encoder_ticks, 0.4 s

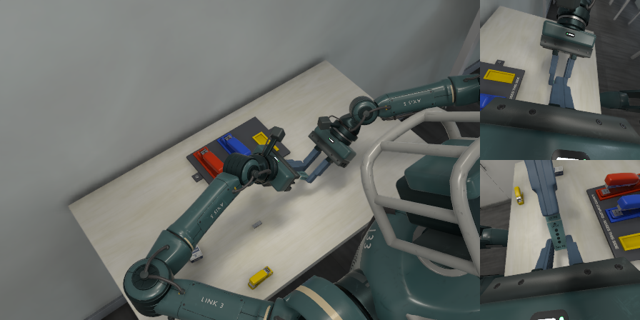R joints 87 56 -102 114 -59 38 -54, 410 -78 73, 1 77 -64, 100 -1 1, 24. L joints 82 37 -86 110 -74 42 -28, 412 -45 133, -2 -80 -60, -100 1 1, 0. Torso joints 257. Base. Camera -68 467 1124, 47 -34 -81, -59 -81 -1
3032,2687,887,3341,1375,2482,1437,24,2978,2471,1065,3300,1202,2524,1729,0,257,0,0,2048

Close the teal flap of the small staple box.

3032,2687,887,3341,1376,2482,1436,23,2957,2482,1059,3301,1195,2514,1710,0,257,0,0,2048
